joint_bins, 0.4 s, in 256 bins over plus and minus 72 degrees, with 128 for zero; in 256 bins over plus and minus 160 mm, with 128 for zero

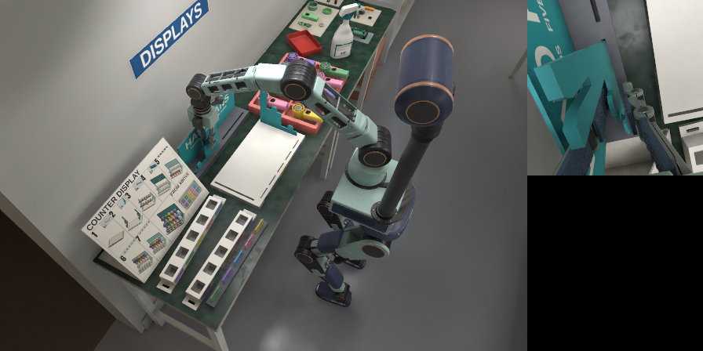R joints -18 43 -9 72 6 65 99, 621 129 111, 1 -1 -100, -100 0 -1, 22. Torso joints 291. Base. Camera -27 914 1266, 27 -52 -81, -89 -46 0

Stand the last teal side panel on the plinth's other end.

128 128 128 128 128 128 128 0 128 128 128 128
